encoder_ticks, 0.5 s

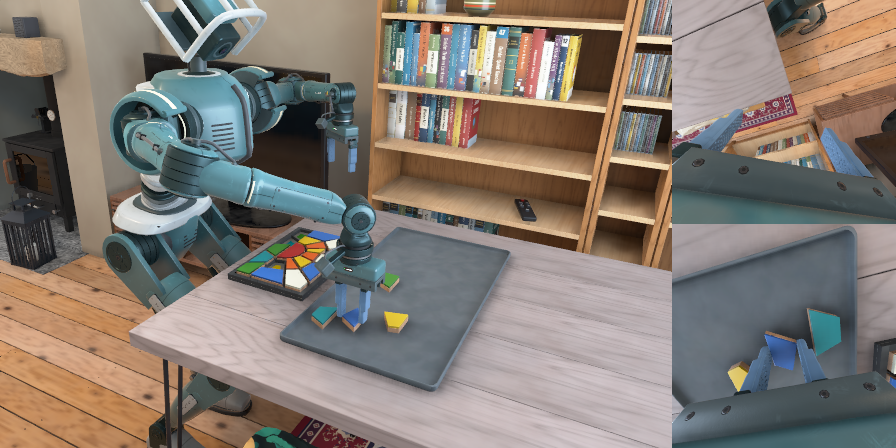R joints 94 41 -112 77 -82 72 -49, 543 -269 32, 0 0 -100, -99 11 0, 36. L joints 113 103 -107 139 -89 97 -90, 257 372 124, 0 0 -100, -80 60 0, 109. Torso joints 259. Base. Camera 863 -1158 621, -34 85 -39, 92 38 2
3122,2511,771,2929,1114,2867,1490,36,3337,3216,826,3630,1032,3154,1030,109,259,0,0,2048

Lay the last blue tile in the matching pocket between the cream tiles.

3159,2494,802,3060,1097,2907,1304,26,3337,3216,826,3629,1032,3153,1029,109,259,0,0,2048
